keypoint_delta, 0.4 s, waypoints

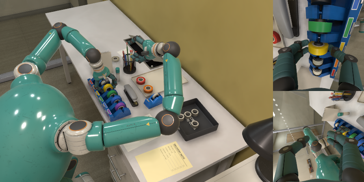R -18 672 1022, -68 39 62, 28 92 -28, 48, tips 0 -33 145, 12 32 147, -12 32 147. L -160 930 1039, 21 97 11, -86 23 -45, 48, tips 0 32 145, 12 -33 147, -12 -33 147. Base. Camera 985, 0 68 74, 100 0 0

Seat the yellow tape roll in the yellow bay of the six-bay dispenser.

R500500500501504499498495501t500501500i500500500m500501500 L500505500504499502496501498t500501500i500499500m500499500 B500500500
